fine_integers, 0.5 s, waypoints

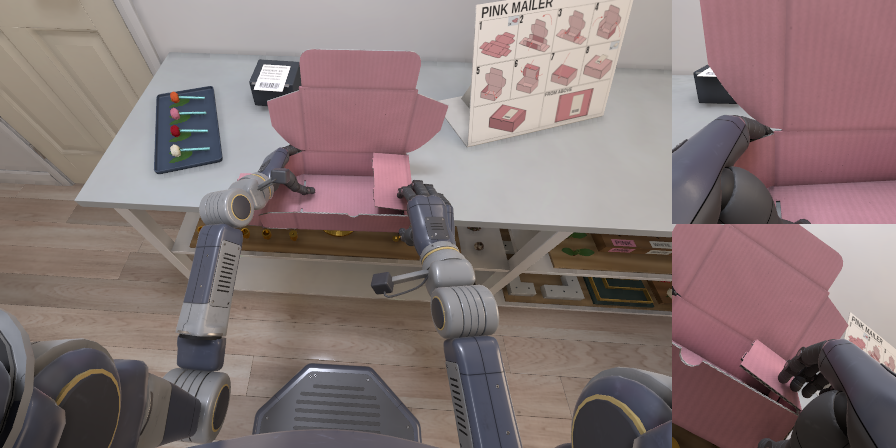R 443 -110 68, 62 15 -77, 78 3 63, 57, tips 14 11 124, 21 83 125, 3 83 125, -12 83 122, -28 85 109. L 570 94 28, 36 -61 -71, -93 -23 -27, 67, tips 14 -7 124, 21 -89 125, 4 -89 125, -12 -90 122, -27 -92 108. Base. Camera 99 5 564, 53 3 -85, 5 -100 0
44309,-10954,6787,18012,19455,7856,5714,1412,1085,12414,2141,8308,12501,349,8289,12458,-1237,8256,12175,-2757,8451,10903,57002,9430,2830,20317,-17727,10589,6735,1431,-672,12384,2104,-8885,12500,365,-8930,12537,-1247,-8981,12157,-2732,-9150,10839,0,0,0

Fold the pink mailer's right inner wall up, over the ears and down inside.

44120,-12362,5869,15097,22748,8186,5493,1514,1155,12416,2044,8192,12547,303,8191,12563,-1234,8285,12176,-2778,8505,10879,57007,9317,2586,20313,-17759,10568,6900,1555,-468,12385,2101,-8832,12555,361,-8947,12538,-1247,-8949,12160,-2721,-9139,10843,-6,-1,1
